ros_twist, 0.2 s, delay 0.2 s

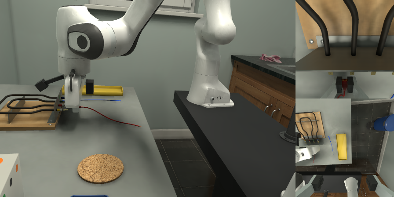R 641 -274 358, 0 0 -100, 0 -100 0, 80. L 595 0 44, -1 0 -100, 6 -100 0, 9. Camera 484 693 341, -14 -93 -35, -99 12 8

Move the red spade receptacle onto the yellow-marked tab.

right_twist: {linear: {x: 0.000, y: 0.000, z: 0.000}, angular: {x: 0.00, y: 0.00, z: 0.00}}
right_gripper: {position: 0.080}
left_twist: {linear: {x: 0.020, y: 0.025, z: 0.000}, angular: {x: 0.00, y: 0.00, z: 0.00}}
left_gripper: {position: 0.000}
